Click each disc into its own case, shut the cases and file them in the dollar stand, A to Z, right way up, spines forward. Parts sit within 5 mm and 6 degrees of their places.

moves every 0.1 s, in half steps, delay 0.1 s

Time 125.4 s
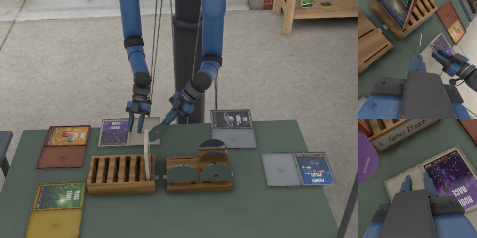C539 R440816622482572433404501527033e433770739 L474790605435573478439468573000e528770694

R476494529463504495503 L465512541518472517500
R465490528465500495500 L467510540518472517500
R455488525464498493504 L469510541520472517500
R448486521465496490500 L473510540520472517500
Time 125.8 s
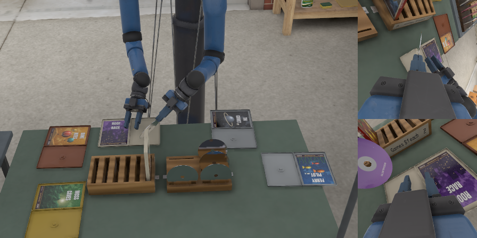C539 R435814628481551416405512528039e430769754 L466792614431567473431451553000e531769705

R443484518465494488504 L474512538518472517500
R442484516465492488500 L477512539519472519500
R443486518465492488505 L481512538519472519500
R443486520466492486500 L484514537519472519500
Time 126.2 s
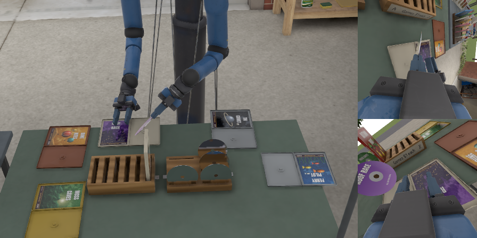C539 R423811632489529405406527519047e433768763 L460795623429563467429435529000e537767713

R445490524468492485500 L486516536521472519500
R446492528470490484500 L490518535521474519500
R449494531474488485500 L495518531519476519500
R469498521484492490500 L498512520511486513500
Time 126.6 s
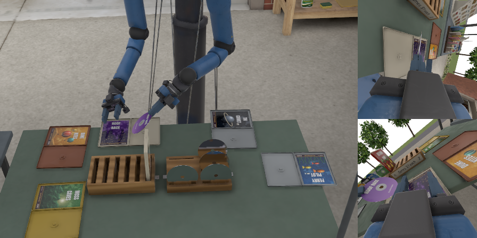C539 R410810638497506400409540505052e439768761 L457799631428558461436423504000e545765719

hold
hold
R500498500500500500500 L500500500
R500498500
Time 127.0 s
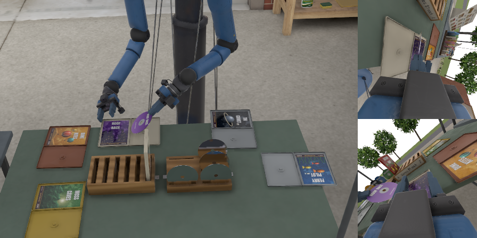C539 R407809640501499400410544499052e440768758 L457800633427556459441420496000e548764721

hold
hold
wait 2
R499500498 L501500497
hold
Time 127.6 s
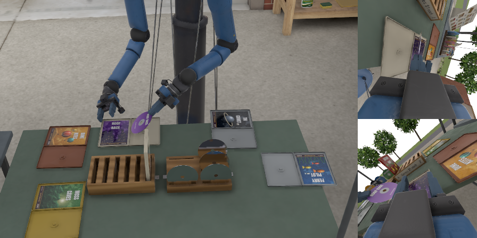C539 R406809640501499400410544499052e440768758 L457800633427556460441420496000e548764721

hold
hold
R477504520497490490500 L502512512509488508500
R455512542494480481500 L503524522518478517500
R454524555498474475500 L504530524520476523500
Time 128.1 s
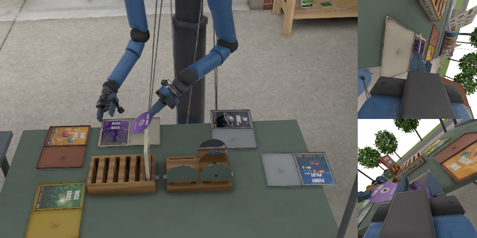C539 R405810642504498400412547496052e441769757 L457801634428555458443418492000e549763721

R467528553503474476500 L506530517517478522500
R481520531504484486500 L503520510511486513500
R495508510503494495500
hold
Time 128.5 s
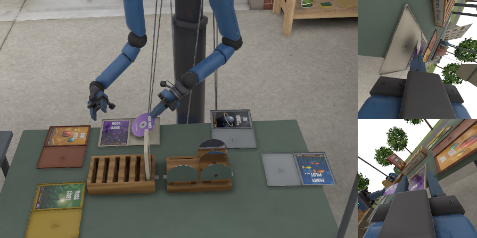C539 R397814652519496402421559482052e437770748 L458807638427550454457413474000e553761723

hold
R497516522504488492500 L498512501503500501500
R495534544509478482500 L497524503503500501514
R505538547512474479500 L496518501
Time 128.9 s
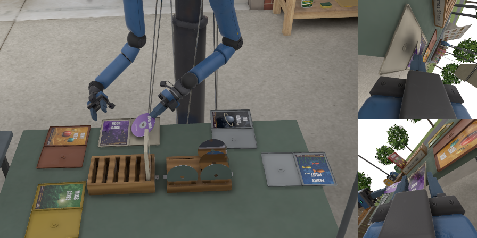C539 R397816654523497403424562480052e436770747 L458808638426550454458413473000e553762723

R519532540512472479500
R529524526510472480500
R537514509509474482500
R537506484505482488500
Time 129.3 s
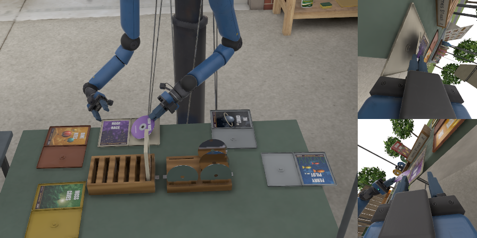C539 R400823662542500409440575472052e428770743 L457811638426550454458413473013e553762722

R532502462503490495500
R529500453
R525500454
R516500472
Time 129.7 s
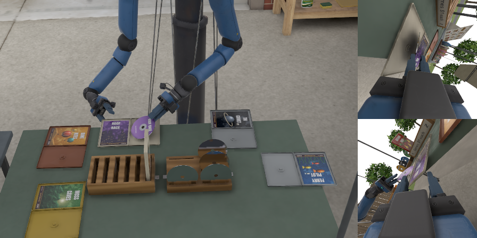C539 R407824655550500413446579469052e426769740 L458811638426550454458413473014e553762722

L501502502
L506516504
L511532507
L511540507
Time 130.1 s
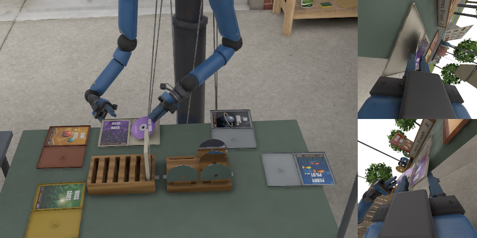C539 R409824652550500413446578469052e426769739 L458812638426550454458413473014e553762722

L511538507
L513524508
L516508512
L519498513
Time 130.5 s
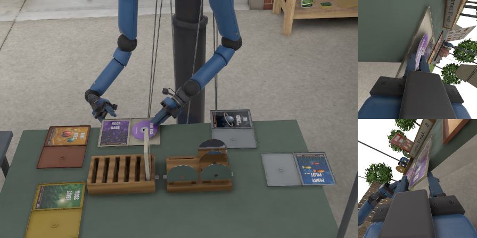C539 R409824652550500413446578469052e426769739 L461819640426550454458413473014e553762723

L518494509500502500500
L516484499506506494500
L515476487513508483504
L507482477517508476500
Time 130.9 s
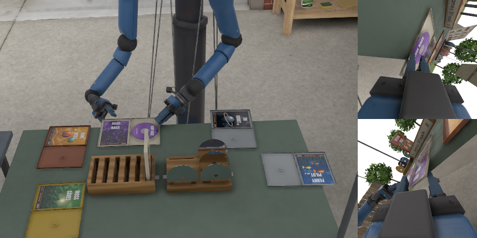C539 R410824652550500413446578469052e426769739 L464818642426552457456415472014e552760728

L501494470521508472507
L494500468522506470500
L487504473519504469500
L479506480519502469500
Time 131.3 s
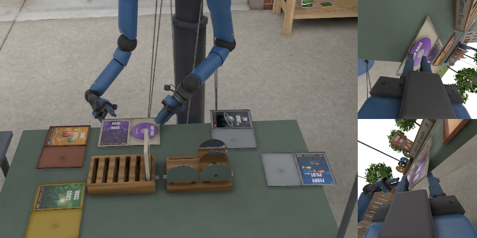C539 R409824652550500413446578469052e426769739 L465816636437571470439430464021e544764721

L476504485519500469505
L474504490517500467500
L470506493517500467500
L468504498517498467500
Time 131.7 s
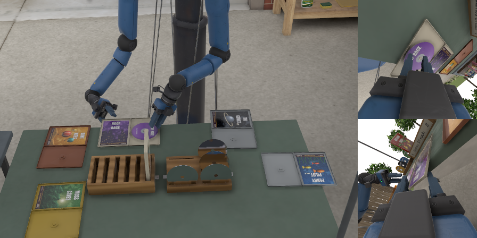C539 R409824652550500413446578469052e426769739 L460817632456588481424452456026e536769705

L469504502515498468500
L473506507515498468500
L476508510515496468500
L482512510515496468500
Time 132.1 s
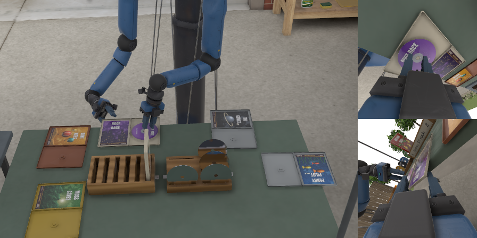C539 R409824652550500413446578469052e426769739 L453818632479597492416478450026e524770691

L488516508514496470500
L494522506509498482500
L497526503
L501516502500500500500
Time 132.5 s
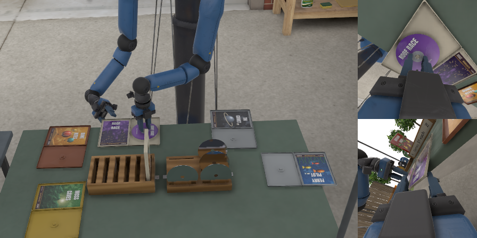C539 R409824652550500413446579469052e426769739 L450822634500600500415500447026e513768683

hold
hold
hold
hold
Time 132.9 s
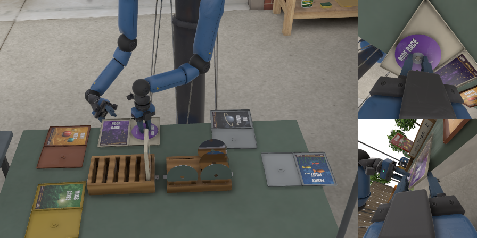C539 R410824652550500413446578469052e426769739 L450824634500600500415500447026e513768683

L500512500
L500520500
L502530499
L503536501
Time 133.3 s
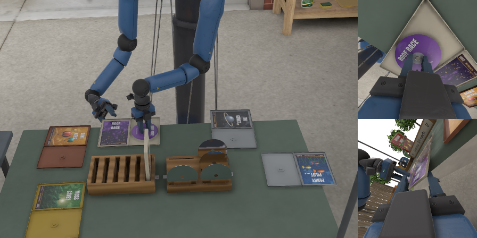C539 R410824652550500413446578469052e426769739 L450824634500600500415500447026e513768683

L502536499
hold
hold
L501494497500504500500
R499496496500500500500 L502456493501510502500
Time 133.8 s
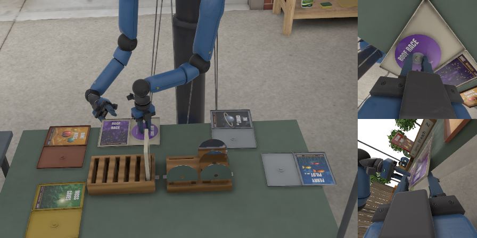C539 R410824652550500413446578469052e426769739 L450824634500600500415499447026e513768683

R503466497492500513500 L504436480496522506500
R509434503484500528500 L510444472492532507500
R523420507481500533500 L516454463492536507500
R535422505479500534500 L518458457492536507500
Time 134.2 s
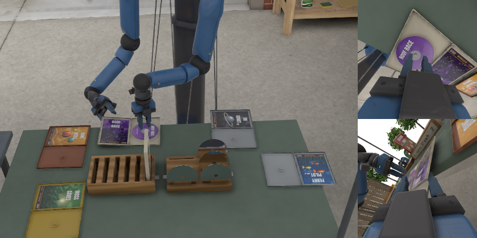C539 R410817652550500413438570465052e431770744 L451814630497600497408496460026e514768683

R546432500479500534500 L518462450492536507500
R554444499479500532500 L518466446489538506500
R563452499479500532500 L520466445489538506500
R567456499479500534500 L521466447489536506500
